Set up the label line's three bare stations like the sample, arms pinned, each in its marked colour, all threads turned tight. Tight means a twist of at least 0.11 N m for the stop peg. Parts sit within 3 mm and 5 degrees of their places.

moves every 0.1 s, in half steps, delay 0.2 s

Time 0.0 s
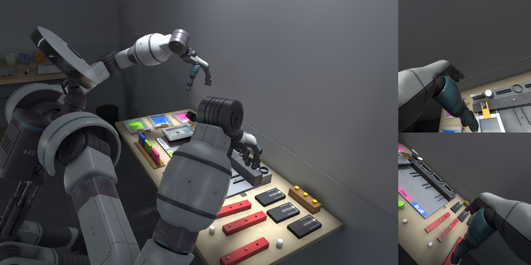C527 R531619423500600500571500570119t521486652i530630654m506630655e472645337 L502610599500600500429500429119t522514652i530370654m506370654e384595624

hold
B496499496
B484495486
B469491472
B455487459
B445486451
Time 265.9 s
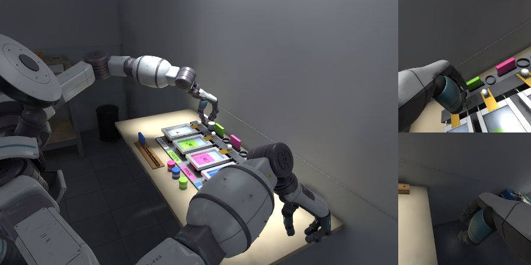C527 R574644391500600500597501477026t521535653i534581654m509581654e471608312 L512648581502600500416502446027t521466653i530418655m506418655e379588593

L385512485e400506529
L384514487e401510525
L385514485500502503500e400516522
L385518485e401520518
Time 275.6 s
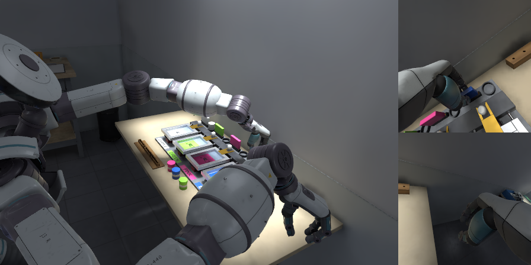C527 R574644391500600500597501477026t521535653i534581654m509581654e471608312 L568660520496600503412498453008t521458653i529428654m506429655e436597541

hold
L500502500
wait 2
Lt500492498i500505499m500504499
L500500500t501500500i500501500m500501500
Lt500501500i500499500m500499500
hold
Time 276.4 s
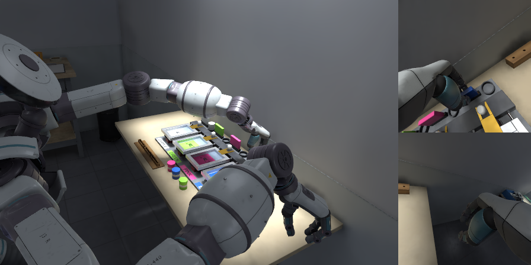C527 R574644391500600500597500477026t521535653i534581654m509581654e471608311 L568661520496600503412498453009t521458653i529428654m506429655e436598541

L500500500t500500499i500499500m500499500
L500494500t500501500i500499500m500499500
L500482500t500505500i500495500m500494500
L500470500t500509500i500491500m500489499
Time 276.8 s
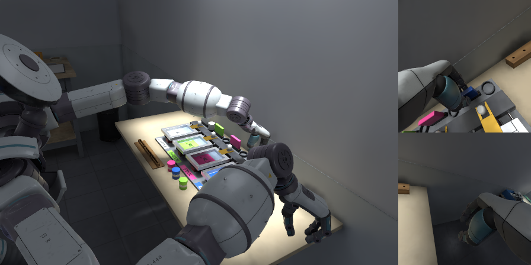C527 R574644391500600500597501477026t521535653i534581654m509581654e471608311 L568661520496600503412498453013t522460653i529426655m506427655e436598542

L499460502t500510500i500489500m500488499e499474494
L491456498t500510500i500488500m500489500
L465456493500496500500t500508500i500491500m500492500
L434462487498492499500t500504500m500495500
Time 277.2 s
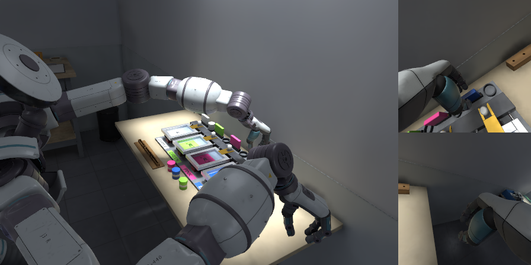C527 R574644391500600500597501477026t521535653i534581654m509581654e471608311 L568656520496600502412498453030t521468653i529418654m506417654e436595541

L405474486498490499500t500502500e443450568
L391490485500490500500e441456568
L385506480499490502500e441464564
L386514478499492502500e445476559
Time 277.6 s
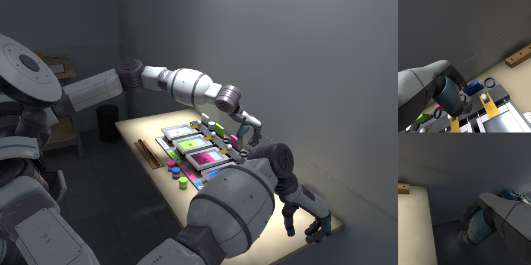C527 R574644391499600500597501477026t521535653i534581654m509581654e471608311 L557649518498600502414499449045t521475653i529409655m506409655e429587550

L387520480499490502500e448478551
L389522481499490502500e450480545
L387524480498490503500e454484540
L387524480498490503500e455488539
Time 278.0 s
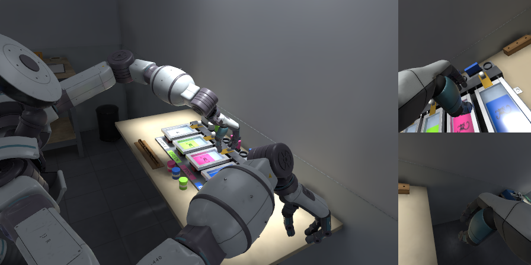C527 R574644391499600500597501477026t521535653i534581654m509581654e471609311 L534651514499600502418500443046t521475653i529409655m506409655e417581562

L387526480499490502500e459490534
L387528480499490502500e461492531
L387530480499490502500e464494528
L389528481499490502500e466494525
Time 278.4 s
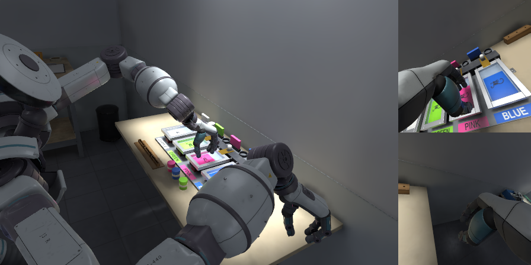C527 R574644391499600500597501477026t521535653i534581654m509581654e471608311 L508656509500600501422500437046t521475653i529409655m506409655e407578570

L392530480499490502500e473502522
L399532481499490502500e479502517
L421536485
L447534490500496503500
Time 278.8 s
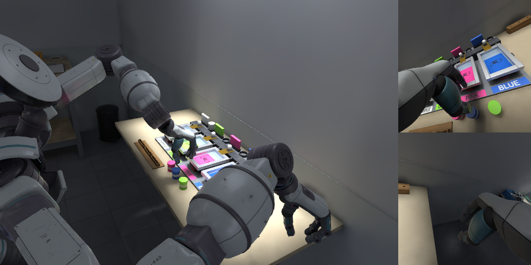C527 R574644391499600500597501477026t521535653i534581654m509581654e471609312 L489661506501600500426501432046t521475653i529409655m506409655e400577576

L475522496499496504500
hold
L500500500
hold
